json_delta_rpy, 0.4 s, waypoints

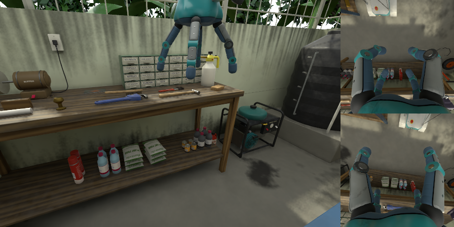R 441 -201 357, 1 -1 -100, 58 82 0, 126, tips 0 -73 123, 73 0 123, 0 73 123, -73 0 123. L 408 219 298, -1 1 -100, -71 70 1, 64, tips 0 39 123, 39 0 123, 0 -39 123, -38 0 123. Base. Head -22 24. Camera 160 -34 395, 85 -34 -41, -37 -93 0

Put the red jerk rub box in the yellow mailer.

{"right": {"position": {"x": 1.2, "y": -0.3, "z": -0.6}, "rotation": {"roll": 0.0, "pitch": 0.1, "yaw": 0.0}, "thumb": {"thumb_x": 0.0, "thumb_y": 0.5, "thumb_z": 0.7}, "index": {"index_x": -0.1, "index_y": 0.0, "index_z": 0.1}, "middle": {"middle_x": 0.0, "middle_y": -0.1, "middle_z": 0.1}, "ring": {"ring_x": 0.1, "ring_y": 0.0, "ring_z": 0.1}}, "left": {"position": {"x": 1.1, "y": -0.3, "z": -0.5}, "rotation": {"roll": 0.2, "pitch": 0.0, "yaw": 0.2}, "index": {"index_x": 0.1, "index_y": 0.0, "index_z": -0.1}, "middle": {"middle_x": 0.0, "middle_y": -0.1, "middle_z": -0.1}, "ring": {"ring_x": -0.1, "ring_y": 0.0, "ring_z": 0.0}}, "base": {"forward": 100.0, "left": -1.1, "turn_left": -9.1}, "head": {"pan": 0.2, "tilt": 0.0}}
